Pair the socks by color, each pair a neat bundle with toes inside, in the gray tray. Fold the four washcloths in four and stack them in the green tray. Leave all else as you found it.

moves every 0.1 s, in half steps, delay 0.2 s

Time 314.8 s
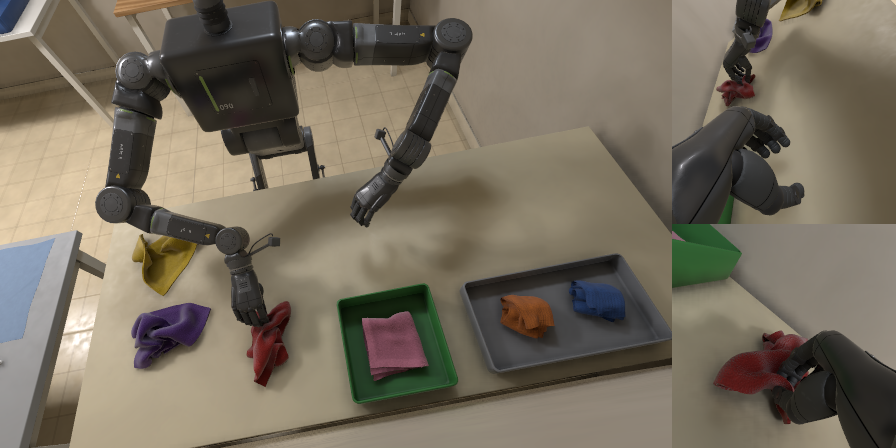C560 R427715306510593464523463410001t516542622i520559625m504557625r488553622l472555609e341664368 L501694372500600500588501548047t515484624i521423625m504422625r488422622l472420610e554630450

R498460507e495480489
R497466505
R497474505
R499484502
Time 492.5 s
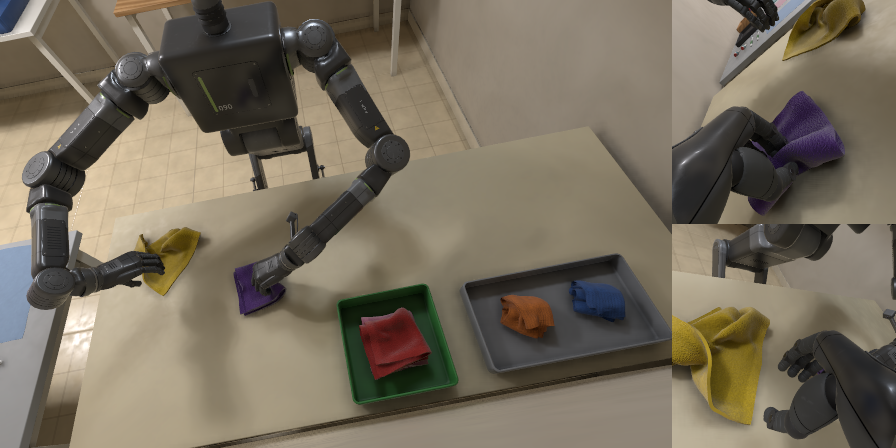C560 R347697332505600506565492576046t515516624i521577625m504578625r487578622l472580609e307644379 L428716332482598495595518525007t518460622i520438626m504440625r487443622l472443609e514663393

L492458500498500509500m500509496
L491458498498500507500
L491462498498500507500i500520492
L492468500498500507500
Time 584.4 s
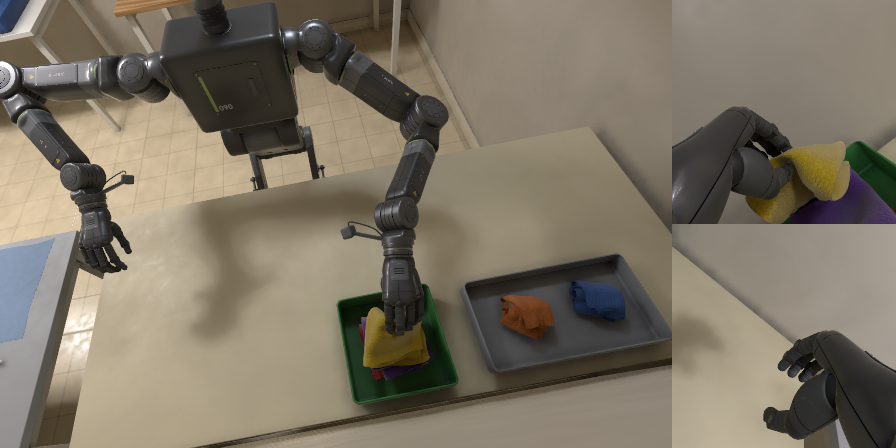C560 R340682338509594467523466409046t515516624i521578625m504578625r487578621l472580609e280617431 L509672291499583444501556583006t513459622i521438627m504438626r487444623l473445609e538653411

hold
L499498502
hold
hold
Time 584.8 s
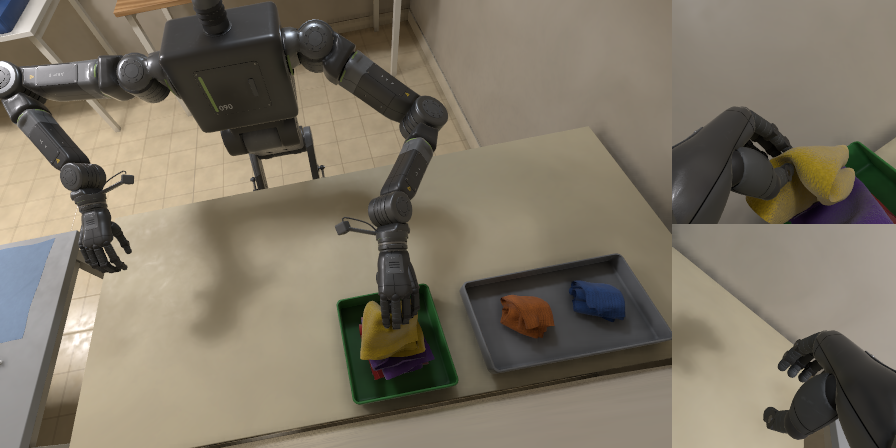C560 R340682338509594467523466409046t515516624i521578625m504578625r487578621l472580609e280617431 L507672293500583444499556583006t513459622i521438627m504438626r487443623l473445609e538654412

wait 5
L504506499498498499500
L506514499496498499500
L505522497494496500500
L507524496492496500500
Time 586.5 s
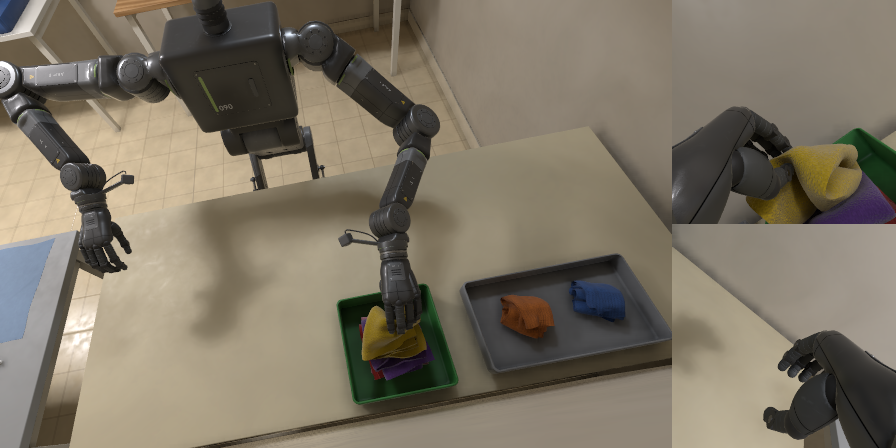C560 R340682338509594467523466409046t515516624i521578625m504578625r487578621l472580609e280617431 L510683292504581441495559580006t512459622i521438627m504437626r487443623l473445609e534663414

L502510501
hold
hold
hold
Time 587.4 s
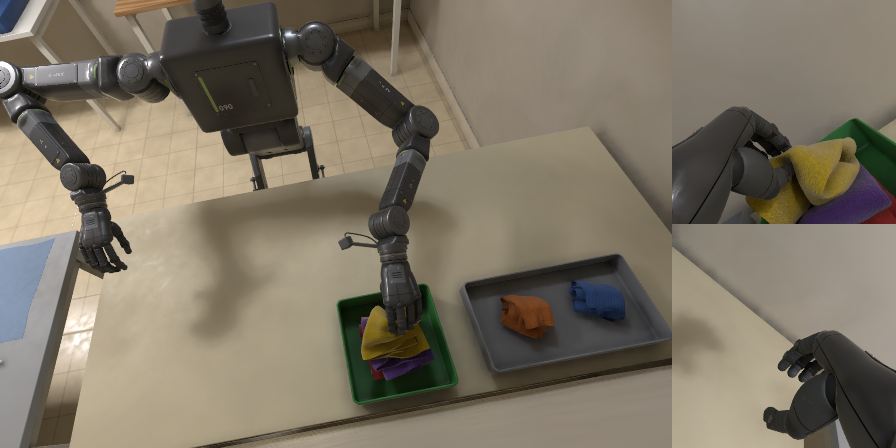C560 R340682338509594467523466409046t515516624i521578625m504578625r487578621l472580609e280617431 L511686293504583444494556582006t512459622i521438626m504438626r487443623l473445609e534662414

L506454490498506499500e510470491
L506456490498506500500e508474492
L507456488496506501500
L509456485496508501500
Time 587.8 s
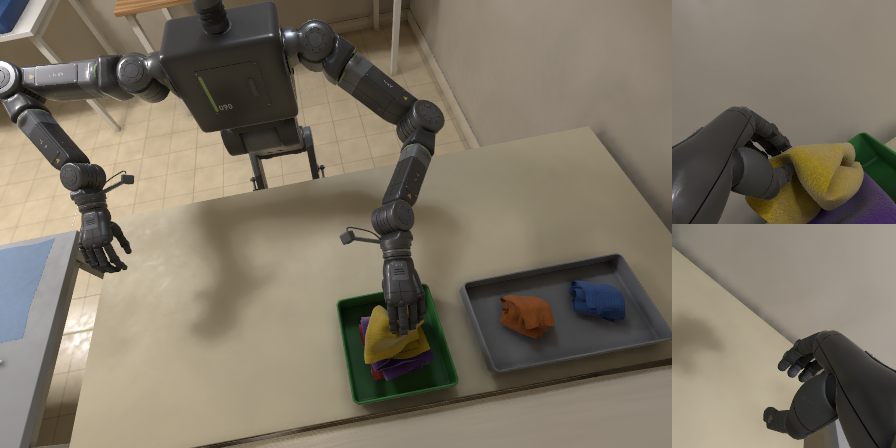C560 R340682338509594467523466409046t515516624i521578625m504578625r487578621l472580609e280617431 L511677291503581442497558581006t512459622i521438627m504438626r487443623l473445609e536657412

L510456483498512500500
L516456480496512501500
L515458478496512501500
L517468477496510501500
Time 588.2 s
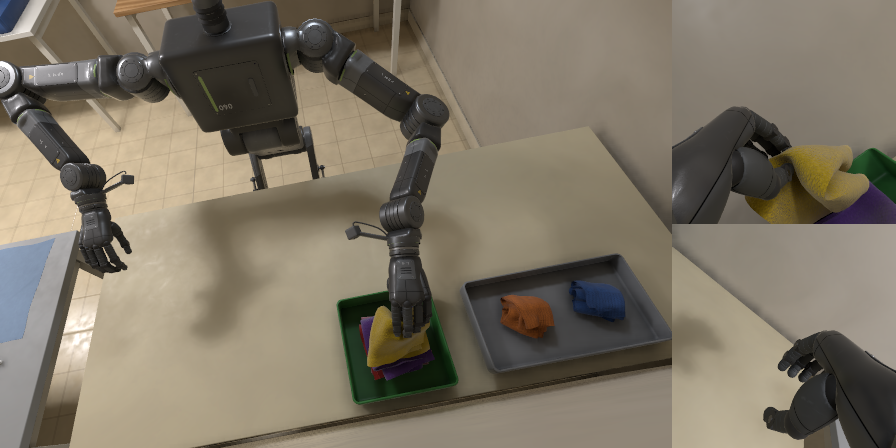C560 R340682338509594467523466409046t515516624i521578625m504578625r487578621l472580609e280617431 L513668288499581441502559581006t513459622i521438627m504438626r487443623l473445609e538651410

L517474477498510500500
L517486475498512500500
L516490473496514501500
L518494475496514501500
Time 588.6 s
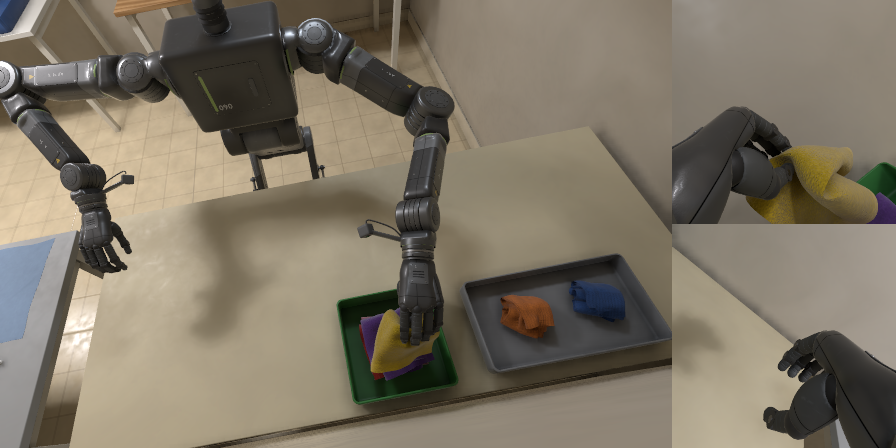C560 R340682338509594467523466409046t515516624i521578625m504578625r487578621l472580609e280617431 L516662283494579440508561579006t513459622i521438627m504438626r487443623l473445609e539643407

L520494474496510501500
L518494475496510501500
L516498473498512500500
L516496473496514501500
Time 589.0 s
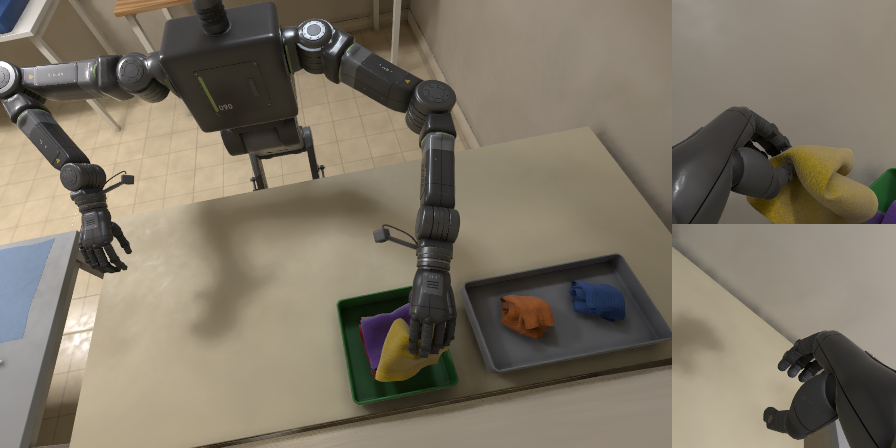C560 R340682338509594467523466409046t515516624i521578625m504578625r487578621l472580609e280617431 L519660277488578439514562577006t514458622i521438627m504438626r487444623l473445609e538636402

L513496478496510499500
L509500485496508499500
hold
hold
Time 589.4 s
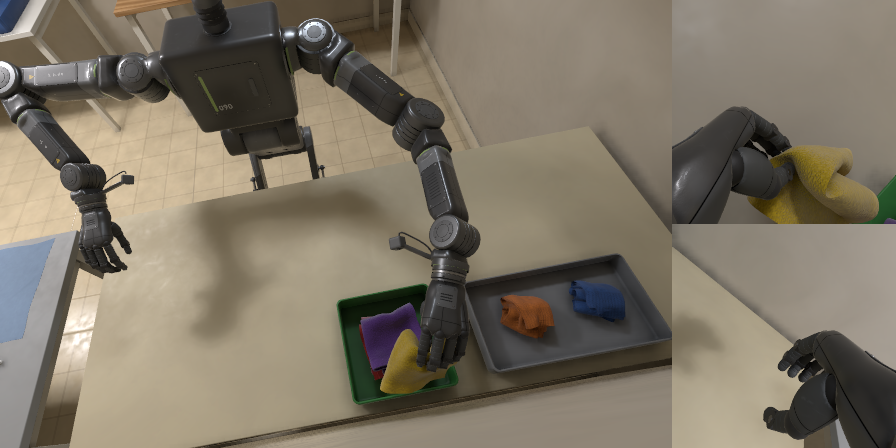C560 R340682338509594467523466409046t515516624i521578625m504578625r487578621l472580609e280617431 L522660272483577439520564574006t514458622i521438627m504438626r488444623l473445609e530642396

hold
hold
hold
hold
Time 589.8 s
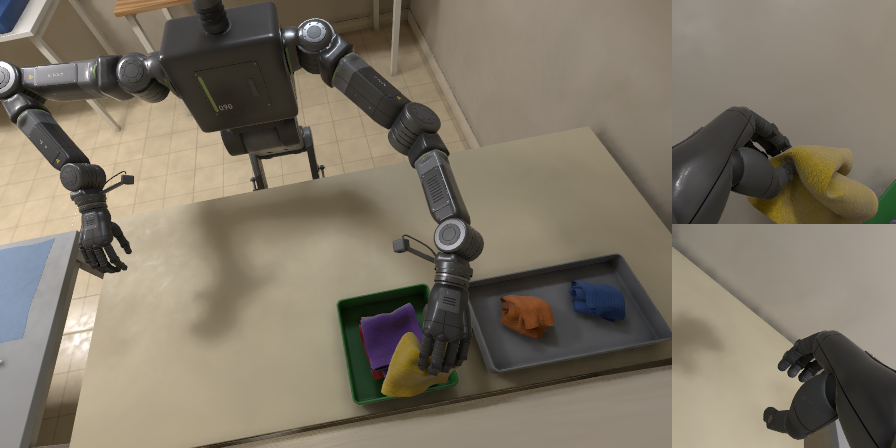C560 R340682338509594467523466409046t515516624i521578625m504578625r487578621l472580609e280617431 L522660271482577438522564573006t514458622i521438627m504438626r488444623l473445609e529643394

hold
hold
hold
hold
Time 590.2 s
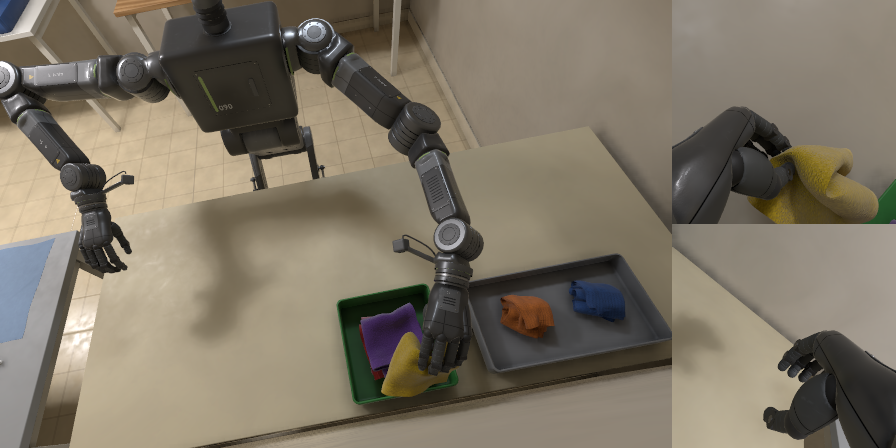C560 R340682338509594467523466409046t515516624i521578625m504578625r487578621l472580609e280617431 L522660271482577438522564573006t514458622i521438627m504438626r488444623l473445609e529643394

hold
hold
hold
hold
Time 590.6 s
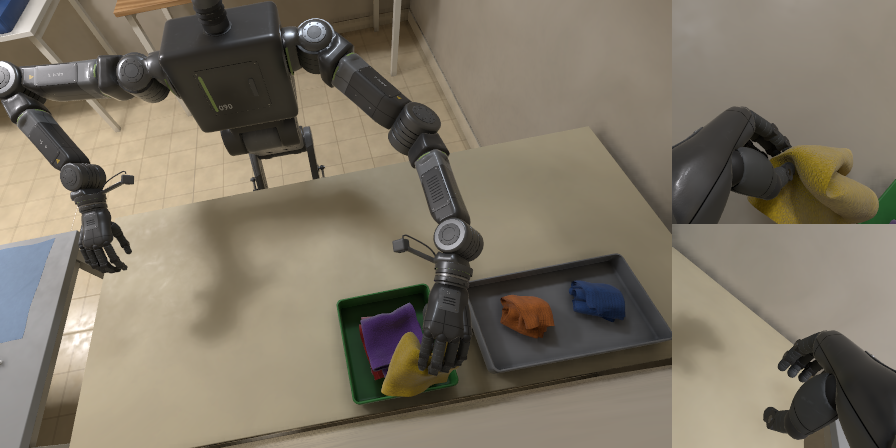C560 R340682338509594467523466409046t515516624i521578625m504578625r487578621l472580609e280617431 L522660271482577438522564573006t514458622i521438627m504438626r488444623l473445609e529643394

hold
hold
hold
hold
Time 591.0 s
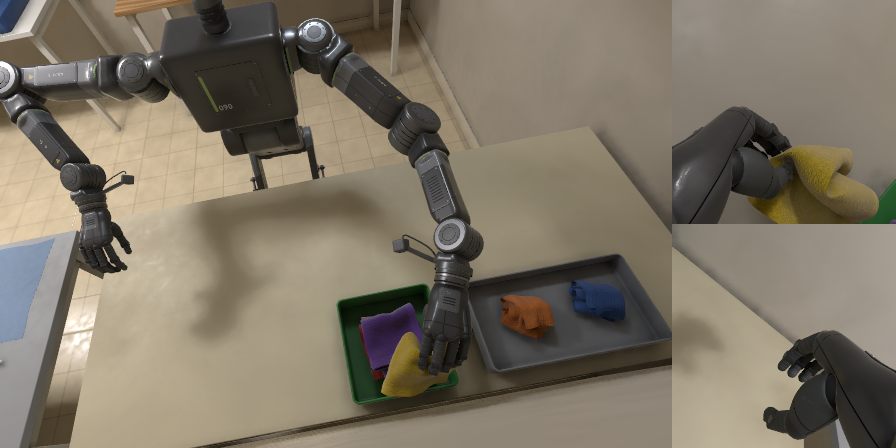C560 R340682338509594467523466409046t515516624i521578625m504578625r487578621l472580609e280617431 L522660271482577438522564573006t514458622i521438627m504438626r488444623l473445609e529643394

hold
hold
hold
Le493514496
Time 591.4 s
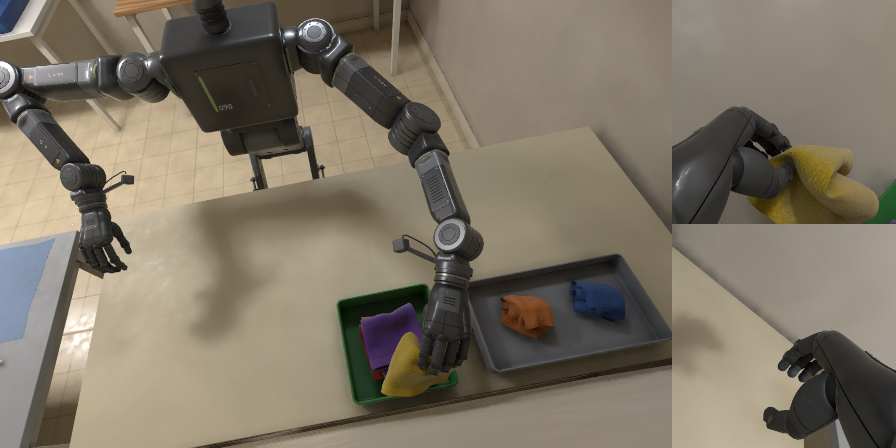C560 R340682338509594467523466409046t515516624i521578625m504578625r487578621l472580609e280617431 L523660271482577438522564573006t514458622i521438627m504438626r488444623l473445609e529643394

Le488522495
Le486522495
L502498501500500500500e488516493
L508498498e485510491
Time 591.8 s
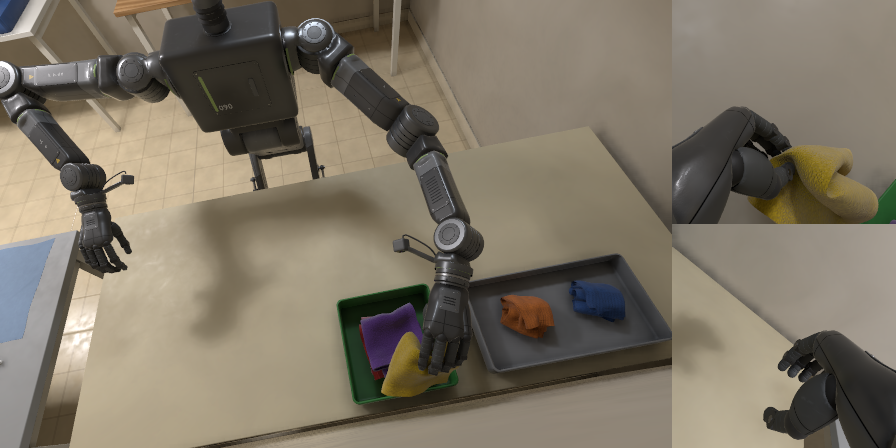C560 R340682338509594467523466409046t515516624i521578625m504578625r487578621l472580609e280617431 L522660271482577438522564573006t514458622i521438627m504438626r488444623l473445609e527645394

L514502497e484506487
L519506495
L517508496
L514510497
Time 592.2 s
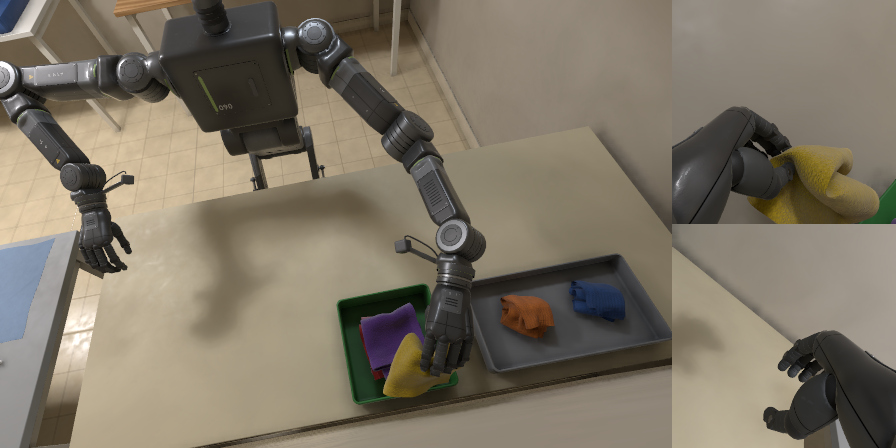C560 R340682338509594467523466409046t515516624i521578625m504578625r487578621l472580609e280617431 L524660271482577438522564574006t514458622i521438627m504438626r488444623l473445609e525647392

L508512498500500500500
L502518501
L500520502
L501522504500498500500
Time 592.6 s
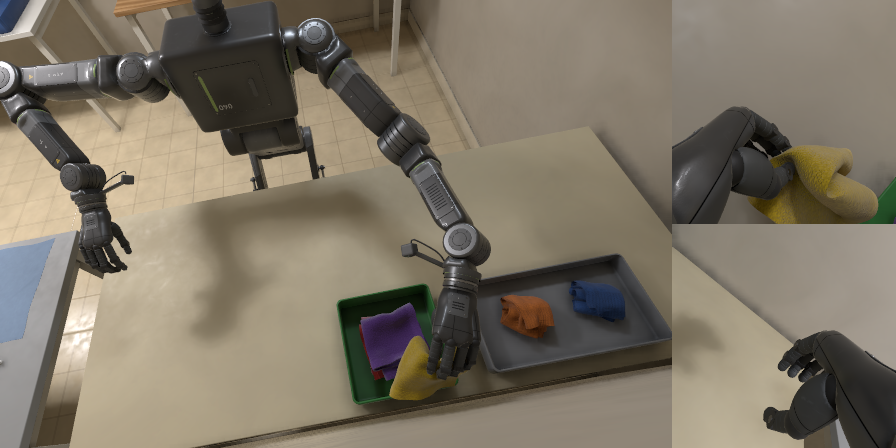C560 R340682338509594467523466409046t515516624i521578625m504578625r487578621l472580609e280617431 L527663270482577439522564574006t514458622i521438627m504438626r488444623l473445609e522647390

L499516504500496500500
L493510506500494500500
L486504510500492500500
L479504514502492500500
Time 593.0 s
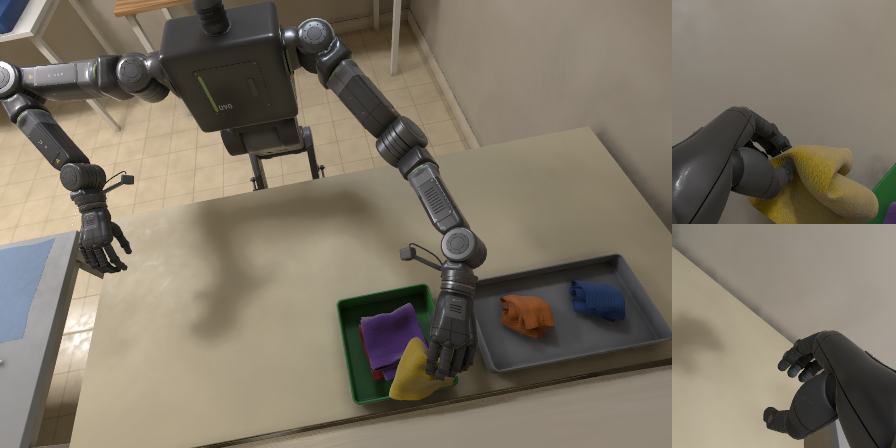C560 R340682338509594467523466409046t515516624i521578625m504578625r487578621l472580609e280617431 L526667270483577439521564574006t514458622i521438627m504438626r488444623l473445609e522649391

L475502515500492500500
L473502515500492500500
L473502517502492501500
L476504520502490501500
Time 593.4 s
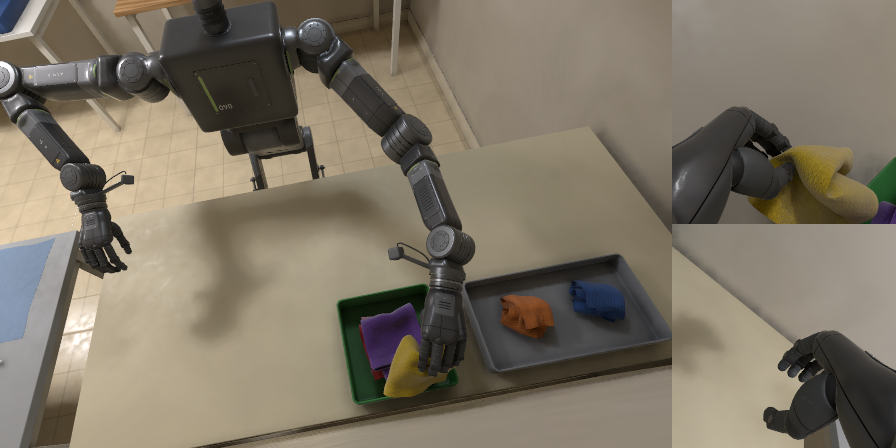C560 R340682338509594467523466409046t515516624i521578625m504578625r487578621l472580609e280617431 L523668272486578439517563576006t514458622i521438627m504438626r488444623l473445609e526652395

L479506524502490501500e529490526
L479508530504488501500
L479508532504486501500
L482510533504486501500
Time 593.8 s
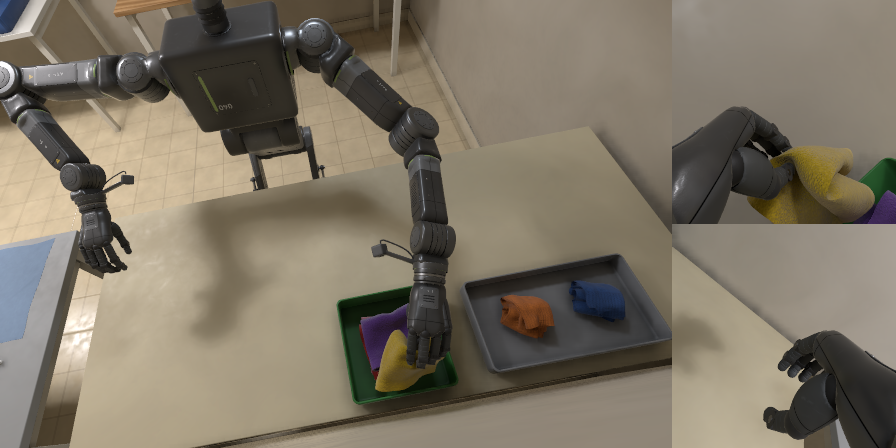C560 R340682338509594467523466409046t515516624i521578625m504578625r487578621l472580609e280617431 L518670275490579439513562578006t514458622i521438627m504438626r488444623l473445609e531651401

L485510532504486499500
L488508528502488500500
L491506521502490500500
L497502511
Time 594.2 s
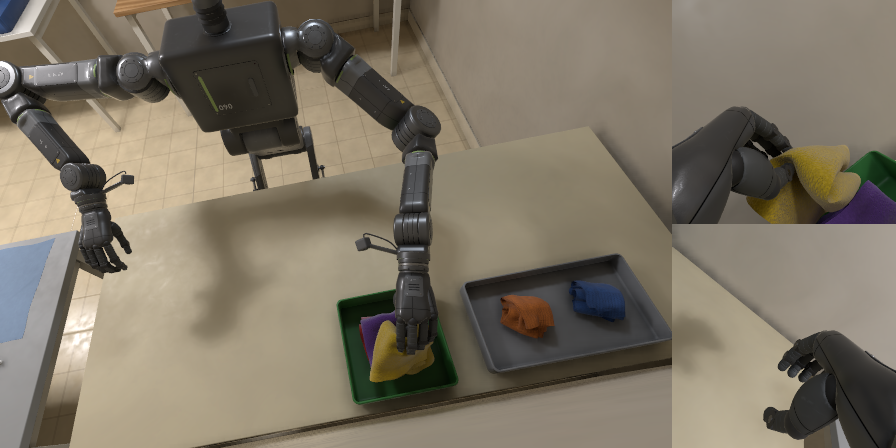C560 R340682338509594467523466409046t515516624i521578625m504578625r487578621l472580609e280617431 L514672282496581441506559580006t513459622i521438627m504438626r488444623l473445609e532656406

hold
hold
hold
L500504506502496501500
L499508513502494501500
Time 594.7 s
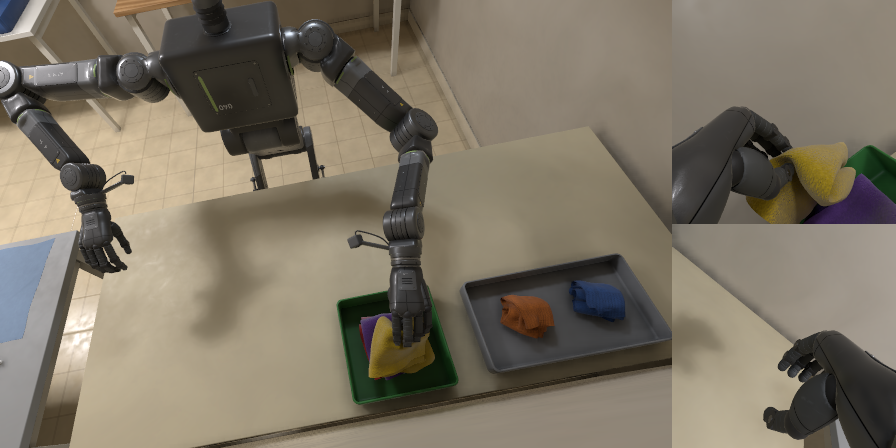C560 R340682338509594467523466409046t515516624i521578625m504578625r487578621l472580609e280617431 L512673285499581442502558581006t513459622i521438627m504438626r488444623l473445609e532660408

L497514519504492501500
L498518523506490500500
L496520524506488500500
L498520523506488500500
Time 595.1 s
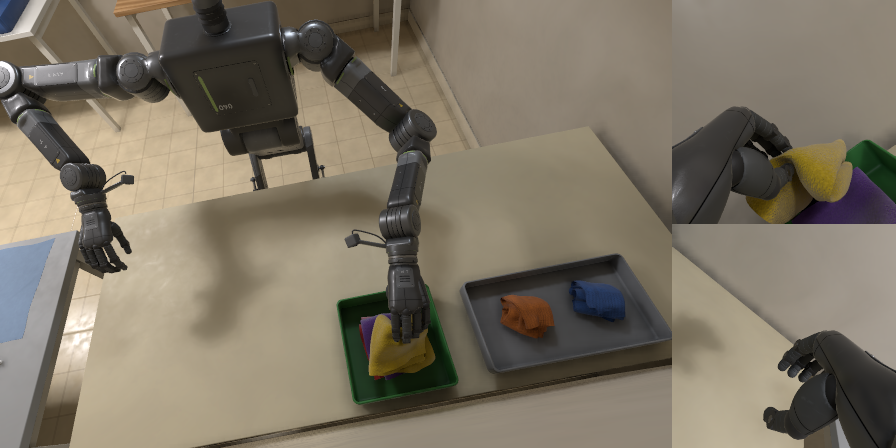C560 R340682338509594467523466409046t515516624i521578625m504578625r487578621l472580609e280617431 L512675287500583444499556583006t513459622i521438626m504438626r487444623l473445609e531662409

L497522521508490500500
L499522519508492500500
L496524517511492501500
L498524517511492501500
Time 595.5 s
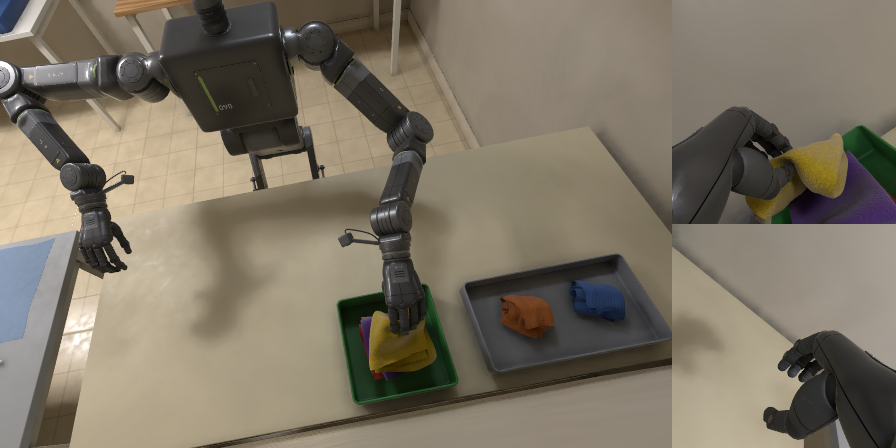C560 R340682338509594467523466409046t515516624i521578625m504578625r487578621l472580609e280617431 L511680292504585448492552585006t512459622i521439626m504438626r487444623l473445609e530665411

L498524517511492501500
L499522515511492501500
L499520513513492501500
L500520508513494501500
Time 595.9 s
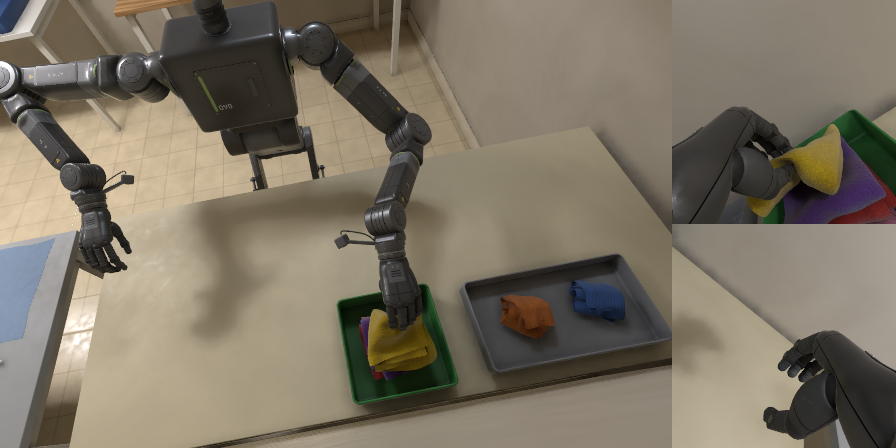C560 R340682338509594467523466409046t515516624i521578625m504578625r487578621l472580609e280617431 L511685295506589455487546588006t512460622i521439626m504438626r487444623l473445609e530667412

L500520506513494503500
L500518506513494503500
L500516506511496501500
L501512504509496502500
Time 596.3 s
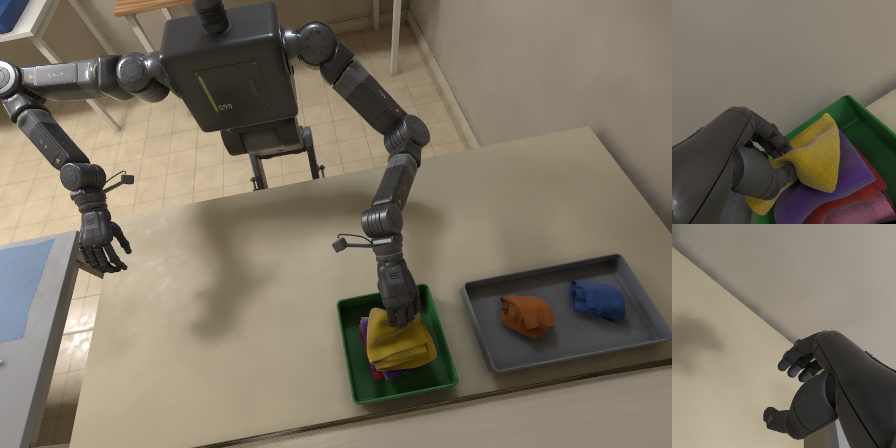C560 R340682338509594467523466409046t515516624i521578625m504578625r487578621l472580609e280617431 L511689297506593463483538591006t512460623i521440626m504438626r487444623l473445609e528668411

hold
hold
hold
hold
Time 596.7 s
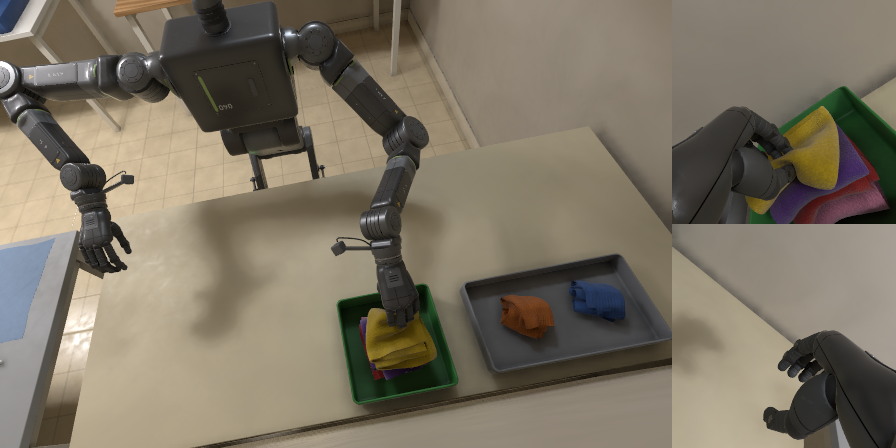C560 R340682338509594467523466409046t515516624i521578625m504578625r487578621l472580609e280617431 L510692298506594468481533592006t512460623i521440626m504439626r488444623l473445609e528668410

hold
L502500501493500498500
L502502501487500497500
L503504503480498495500
L503502503476498494500
L503504503472498495500
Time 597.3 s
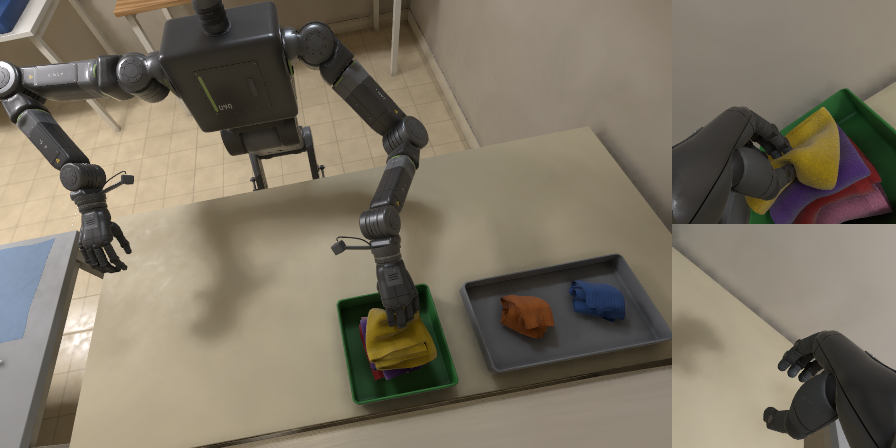C560 R340682338509594467523466409046t515516624i521578625m504578625r487578621l472580609e280617431 L511692298508592462481538590006t512460623i521440626m504438626r487444623l473445609e528669412

L503506503470498495500
L502506501472498495500e486532528
L502508500478498495500
L503510497487500497500
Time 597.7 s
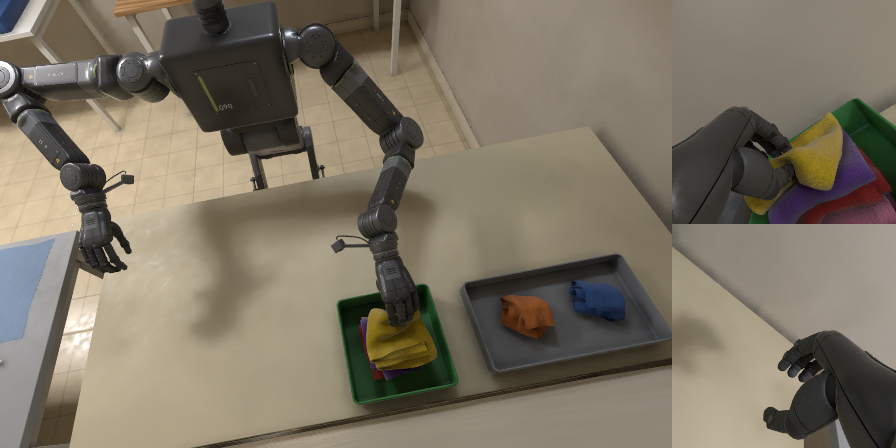C560 R340682338509594467523466409046t515516624i521578625m504578625r487578621l472580609e280617431 L511692298512583446482556581006t512459622i521439626m504438626r487443623l473445609e526675418

L503512497491500498500
L505512497
L503512497496500499500
L503506497
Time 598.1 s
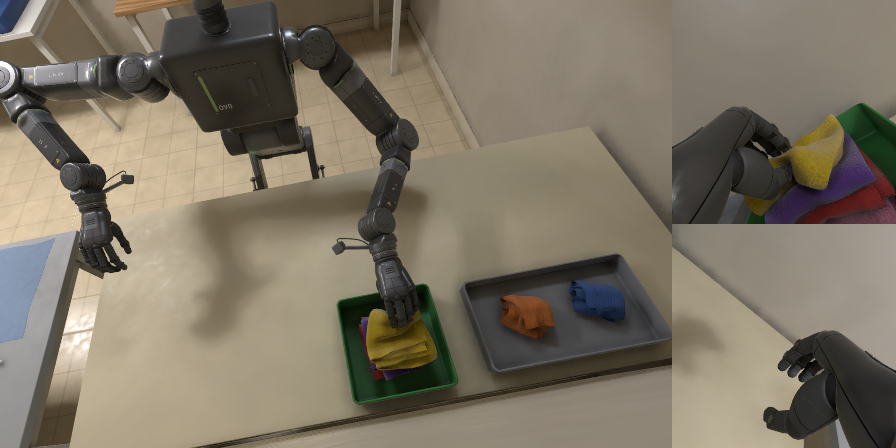C560 R340682338509594467523466409046t515516624i521578625m504578625r487578621l472580609e280617431 L512694297514578438484563576006t512459622i521439626m504438626r487443623l473445609e524679421

hold
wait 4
L503500497
hold
hold
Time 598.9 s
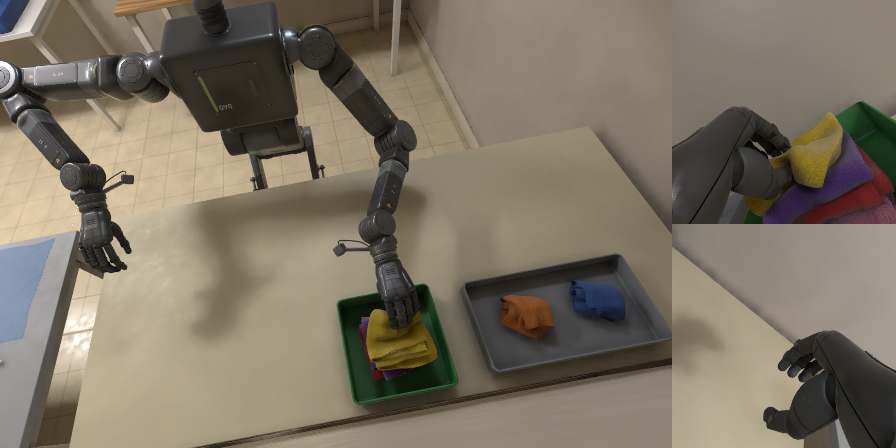C560 R339682338509594467523466409046t515516624i521578625m504578625r487578621l472580609e280617431 L512695297514577437484564575006t512459622i521439626m504438626r487443623l473445609e522680421

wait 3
L502492500496500499500
L502482500492500500500
L502472500489500499500
L500468500487500499500
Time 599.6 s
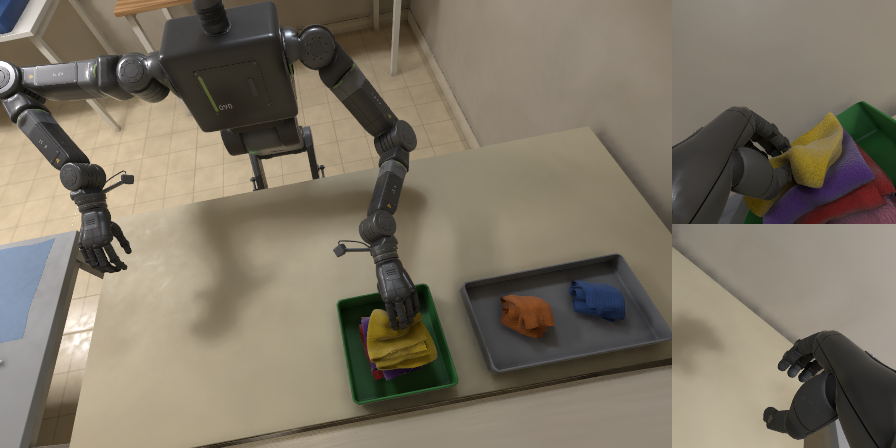C560 R339682338509594467523466409046t515516624i521578625m504578625r487578621l472580609e280617431 L512695296514576437484565575006t512459622i521439626m504438626r487443623l473445609e522680421

L502464500487500497500
L501466498485502498500
L503462495485502498500
L503464495487502497500
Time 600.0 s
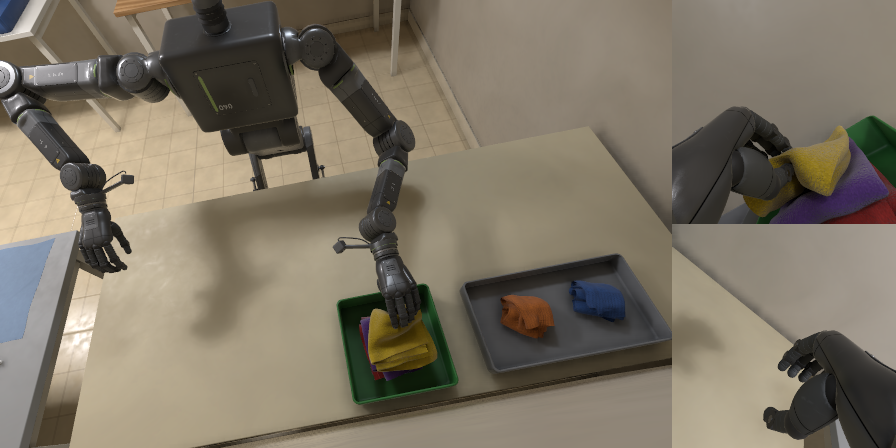C560 R340682338509594467523466409046t515516624i521578625m504578625r487578621l472580609e280617431 L512689296515571431485570570006t512459622i521439626m504438626r487443623l473445609e522682422

L504464493487504499500
L508466490487504499500
L509470485489504499500
L508476482491504498500t506474488
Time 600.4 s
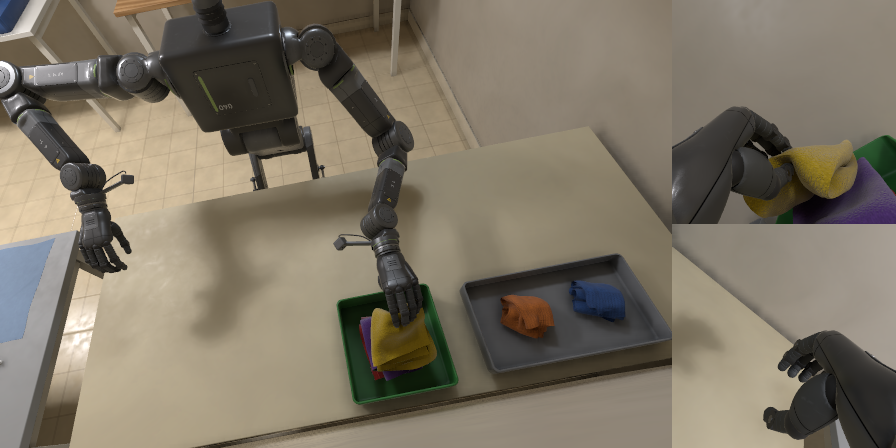C560 R339682338509594467523466409046t515516624i521578625m504578625r487578621l472580609e280617431 L513682295514564425488577563006t512459622i521439626m504438627r487443623l473445609e521682422

L508480475494504500500
L509486471496504499500
L507488471
L507490478498502500500
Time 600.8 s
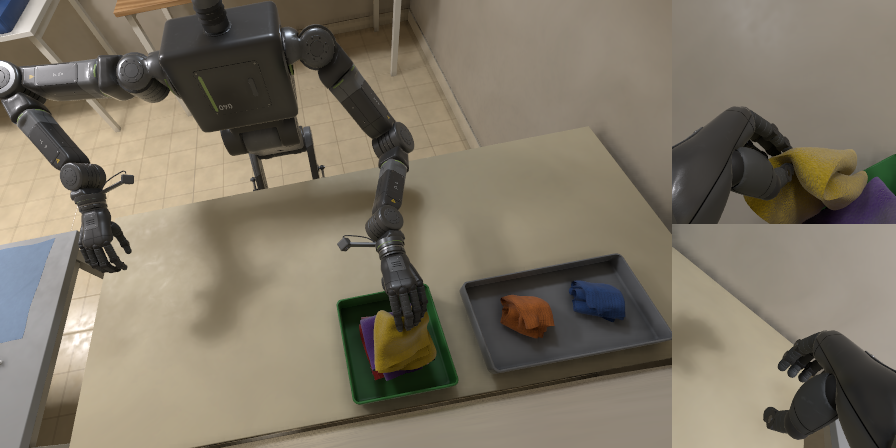C560 R340682338509594467523466409046t515516624i521578625m504578625r487578621l472580609e280617431 L514677291512560421490580559006t512458622i521439626m504438627r487443623l473445609e521681419

L503492487498502500500
hold
hold
hold
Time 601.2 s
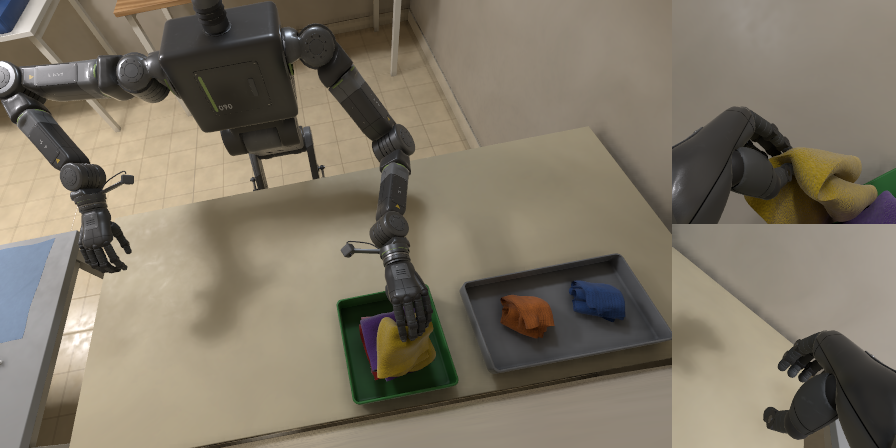C560 R340682338509594467523466409046t515516624i521578625m504578625r487578621l472580609e280617431 L515675286511559420492581558006t513458622i521439626m504438627r487443623l473445609e521679415

hold
L500506502502500500500
L501516504504500501500
L501522506506498500500
L502526508507498502500
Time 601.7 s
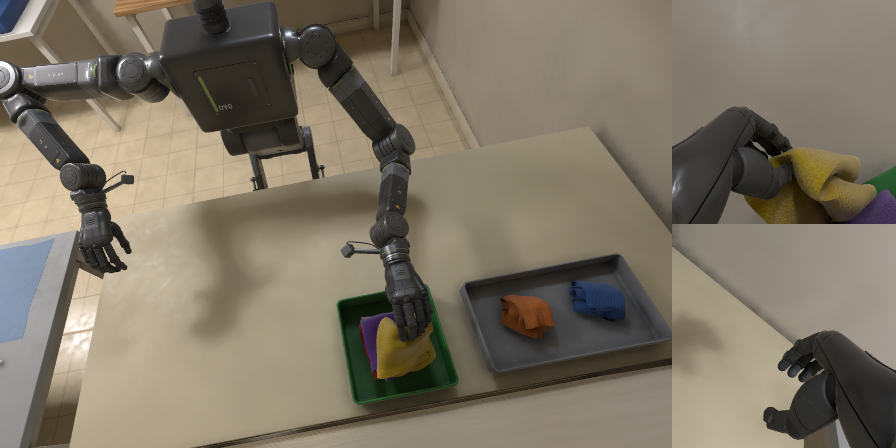C560 R340682338509594467523466409046t515516624i521578625m504578625r487578621l472580609e280617431 L515676286511560420492580559006t513458622i521439626m504438627r487443623l473445609e521679415

L500526508509498502500
L500526510511498501500
L500524510513498501500
L500522510515498502500e523480502
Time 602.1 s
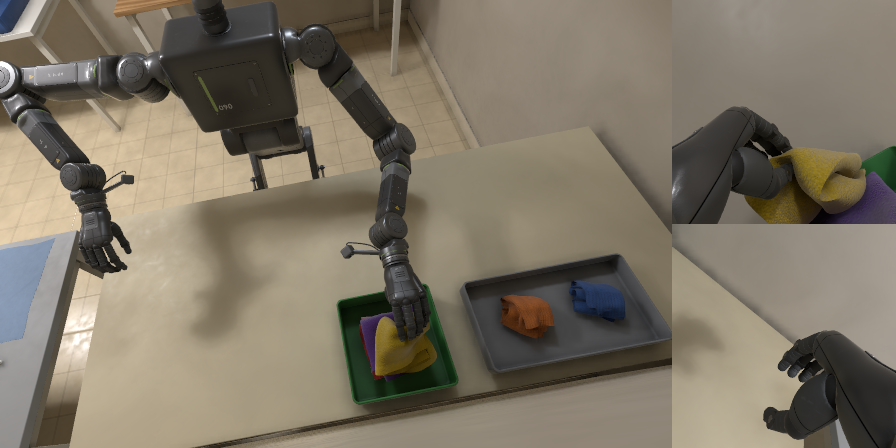C560 R340682338509594467523466409046t515516624i521578625m504578625r487578621l472580609e280617431 L515681288511564424490577564006t513459622i521439626m504438627r487443623l473445609e521679416

L499522511515498502500
L499520513517498502500
L499522513519498503500
L500516510519498503500
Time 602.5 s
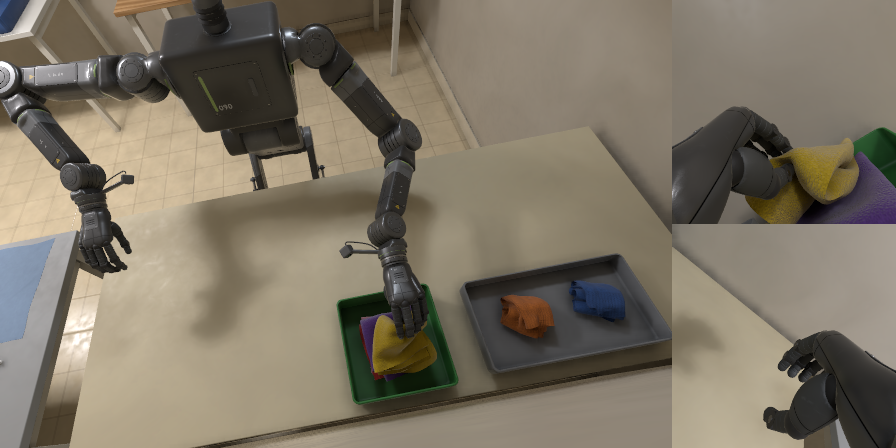C560 R340682338509594467523466409046t515516624i521578625m504578625r487578621l472580609e280617431 L514686290511572431489570571006t513459622i521439626m504438626r487443623l473445609e525676417

L499518511522498505500
L499516511524498504500t506473487
L500514508522498505500
L501510506517500502500
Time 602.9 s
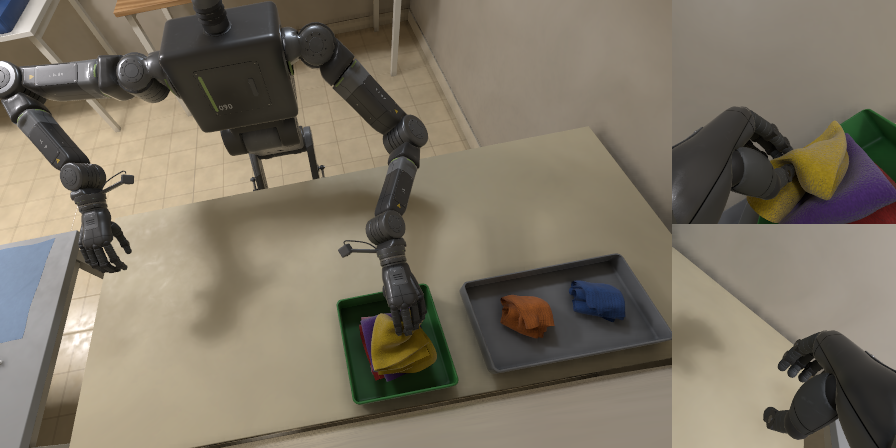C560 R340682338509594467523466409046t515516624i521578625m504578625r487578621l472580609e280617431 L514691293510581443486558580006t513460623i521440626m504438626r488444623l473445609e528672416

L501506504509500502500
hold
Ll500501500
hold
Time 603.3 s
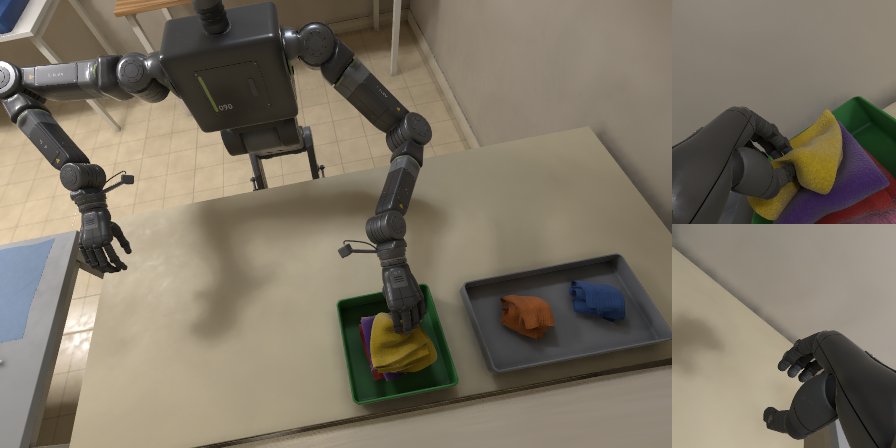C560 R340682338509594467523466409046t515516624i521578625m504578625r487578621l472580609e280617431 L514693294509587451485550585006t513460623i521440626m504439626r488444623l473445609e530668414

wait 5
L500502502508498500500
L500504502515498502500
L499502502522498505500
L499504502524498504500l500499500
L499502504521498503500t505483493i499511496m500505498r500499499l499494501
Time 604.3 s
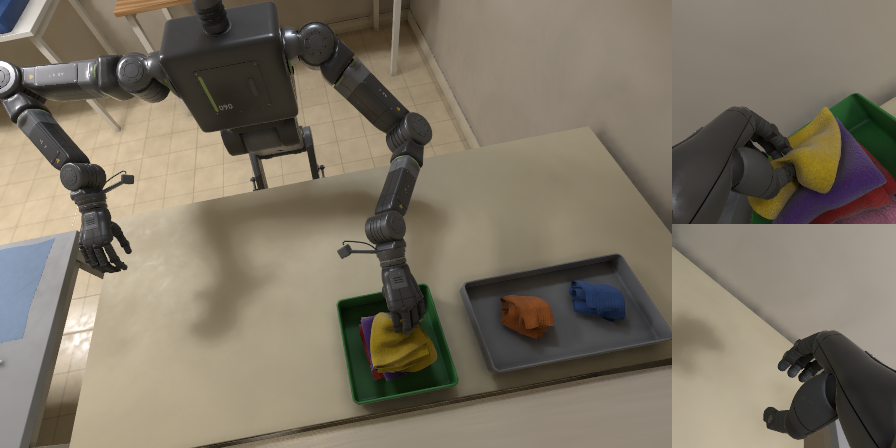C560 R340682338509594467523466409046t515516624i521578625m504578625r487578621l472580609e280617431 L514693295509589455484546587006t513460623i521440626m504439626r488444623l473446609e530667412

L499502504515498502500t503505499i500495499m500493499r500489499l497485501
L501498504509498502500t502521501i500484499m500488499r500484500l499481500
Lt502522501i500482500m500486500r500482499
L502498501504500501500t501518501i500486500m500489500l501490499
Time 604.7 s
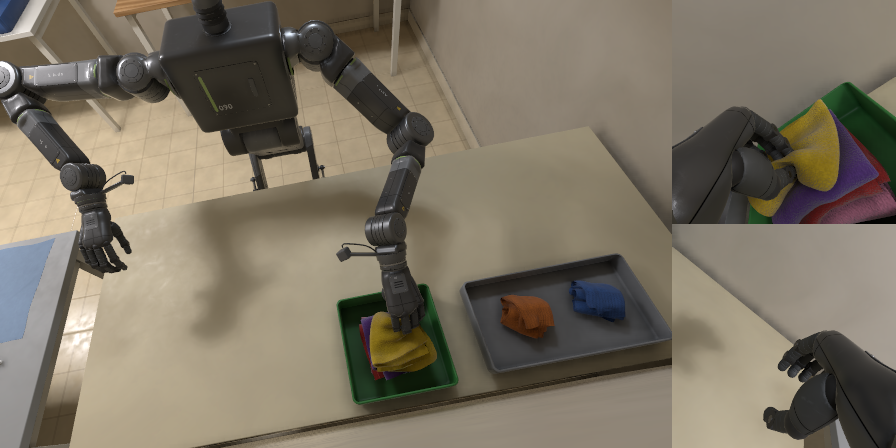C560 R340682338509594467523466409046t515516624i521578625m504578625r487578621l472580609e280617431 L513694296507594468481533593010t513463623i521439625m504437625r487440622l471439610e530663409

Lt500507500i500495500m500495500l501494499
L500498502t500501500i500501500r500498500
L501500504502500500500i500502500l501498500
Li500501500
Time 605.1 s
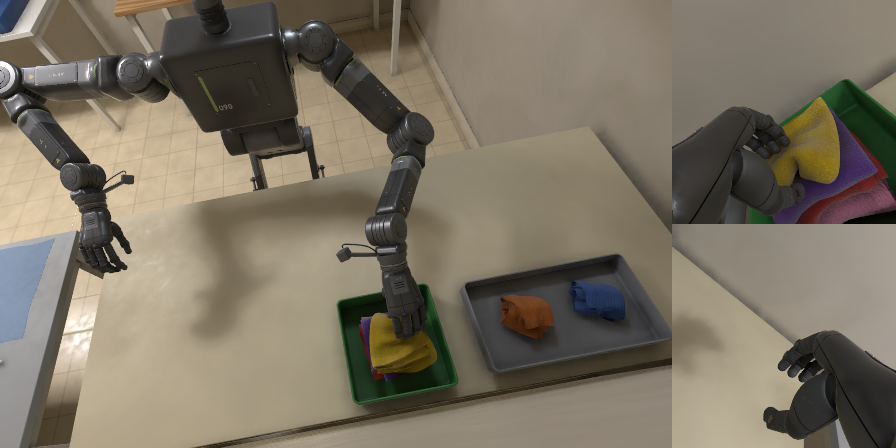C560 R340682338509594467523466409046t515516624i521578625m504578625r487578621l472580609e280617431 L513694296506595471481530593048t515485624i521421625m504423625r487423621l472422609e530663408

L500498502502500501500
L500498502502500501500
hold
L501498504502500500500
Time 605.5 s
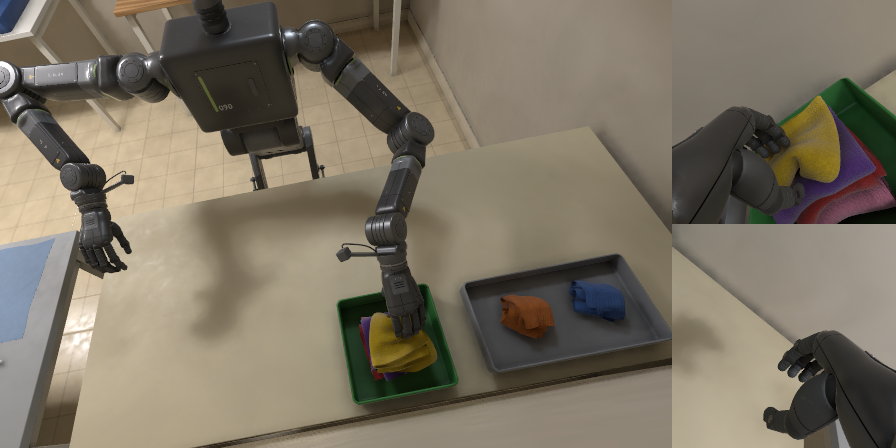C560 R340682338509594467523466409046t515516624i521578625m504578625r487578621l472580609e280617431 L513694296506596472481529594047t515484624i521423625m504423625r487422621l473420609e530662408

L501498504502500501500t500501500i500499500m500499500r500499500l500499500e503492497
L501496504504500501500e503490497
Le503492497
L500490502
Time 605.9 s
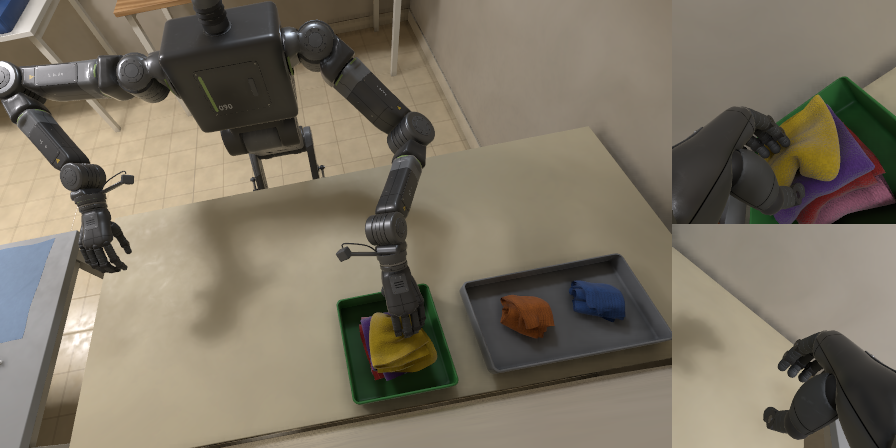C560 R340682338509594467523466409046t515516624i521578625m504578625r487578621l472580609e280617431 L513694297506596473481527594047t515484624i521423625m504422625r487422621l473420609e530662408

L501482504
L499468504
L499462504
L499458504
